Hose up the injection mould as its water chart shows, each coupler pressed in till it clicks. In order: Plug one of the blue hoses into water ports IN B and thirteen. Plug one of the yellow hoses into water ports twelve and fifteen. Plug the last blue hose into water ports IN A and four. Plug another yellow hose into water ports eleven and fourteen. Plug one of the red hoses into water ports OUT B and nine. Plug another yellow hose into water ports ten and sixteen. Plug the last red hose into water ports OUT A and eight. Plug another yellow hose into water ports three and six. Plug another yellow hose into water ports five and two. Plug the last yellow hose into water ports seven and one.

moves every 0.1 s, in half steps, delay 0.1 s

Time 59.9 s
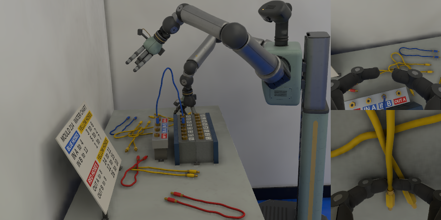C517 R521682788504599511439494579005t500493628i523603629m500516627r477600632e568569817 L461582695432571520528500596016t500518629i523398629m500484631r477399631e559548628

Ri500494505r500494505
Ri500494505m500496500r500494505
Ri500494505r500495503
Ri500493505r500496503
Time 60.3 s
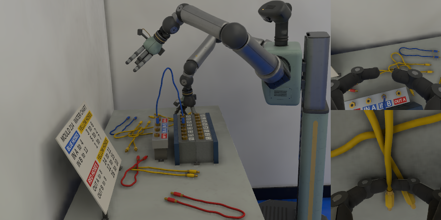C517 R521682788504599511439494579004t500493628i523596634m500514627r477593637e568569817 L460582695432571520528500596016t500518629i523398629m500484631r477399631e559548628

hold
Ri500494504r500495503
R506506504t500505497i500493505m500494499r500499500
R506492504t500510493m500486494r500501499
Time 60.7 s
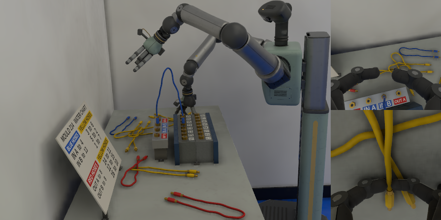C517 R521682788504599511439493579003t500493628i523594636m500514627r477589640e568569817 L460582695432571520528500596016t500518629i523398629m500484631r477399631e559548628

R506476504t500516488m500478487r500498501
R506462502m500478487r500495503
R504454500t500513491i500497502m500482491r500493504
R502458500t500510494i500496502m500487495r500493504
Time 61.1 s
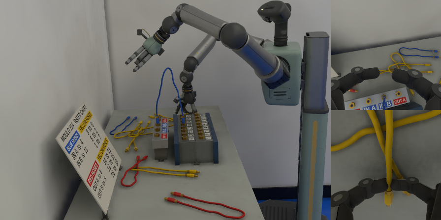C517 R521676788505599511439495579001t500495628i523588640m500513627r477586641e570566818 L460582695432571520528500596016t500518629i523398629m500484631r477399631e559548628

R502466502t500507495m500491497r500494503
R502480502t500508495
Ri500497501m500490496
Ri500496502r500498500
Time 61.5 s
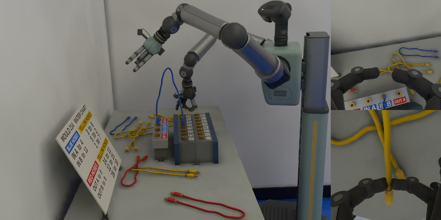C517 R522671788505599510439495579002t500494629i523584642m500514628r477580645e571562818 L460582695432571520528500596016t500518629i523398629m500484631r477399631e559548628

Ri500496502
Ri500496502r500498500
hold
hold
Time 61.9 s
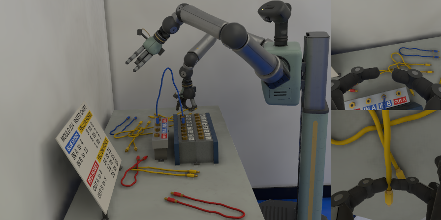C517 R522671788505599510439495579002t500494629i523580645m500514628r477577645e571562818 L460582695432571520528500596016t500518629i523398629m500484631r477399631e559548628

R494486496490500506500
R486470493482502513500i500499500r500501500
R475458487487508519500t500509493m500488494
R467452481495512520500t500509494m500489495
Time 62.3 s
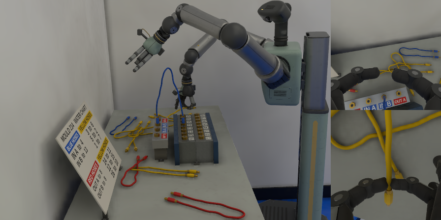C517 R519667787499600503440497580002t500494629i523578645m500514628r477578645e574561823 L460582695432571520528500596016t500518629i523398629m500484631r477399631e559548628

R459446476501514522500
R455444474505516524500
R457444472505516524500
R455440474503516524500
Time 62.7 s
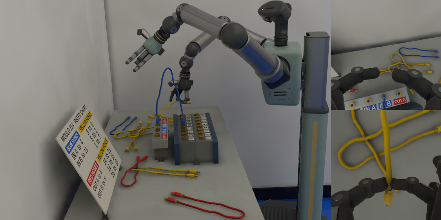C517 R509655781483598505451487586002t500494629i523578645m500514628r477578645e576556821 L460582695432571520528500596016t500518629i523398629m500484631r477399631e559548628

R457436476503514524500
R459434476501514522500
R461434476501514520500
R461430476501512520500t500509493m500488494
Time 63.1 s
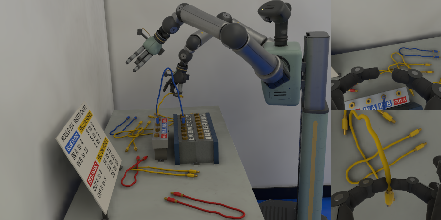C517 R499642776468594509463479591002t500494629i523578645m500514628r477578645e577551815 L460582695432571520528500596016t500518629i523398629m500484631r477399631e559548628

R463428475501510520500t500511492m500485493
R465426477501510518500t500513490m500483490
R469422479499510518500t500514489m500480489
R473418481499510516500t500516487m500478486
